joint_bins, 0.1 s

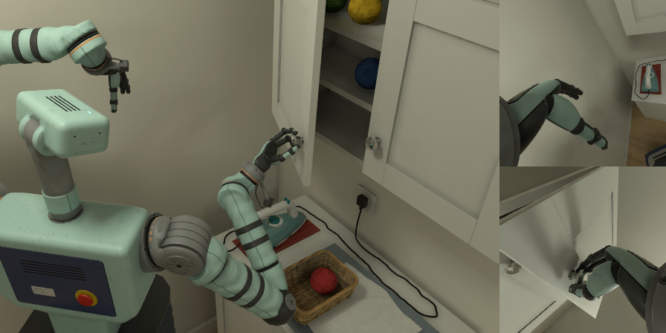R joints 7 39 3 144 100 78 110, 332 -435 600, -2 -83 55, 95 16 27, 21, tips 12 20 104, 18 51 103, 3 58 104. L joints 150 47 -82 98 -102 115 -129, 288 -14 701, -1 -4 -100, -99 -11 2, 81, tips 13 10 103, 18 -89 104, 3 -89 105. Torso joints 422. Camera -687 -514 1253, 80 15 -58, 18 -98 -1

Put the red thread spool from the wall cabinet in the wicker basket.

136 113 115 125 102 128 116 20 128 128 128 128 128 128 128 128 128 128 128 128 127 128 128 127 255 128 128 128 128 128 128 128 128 128 127
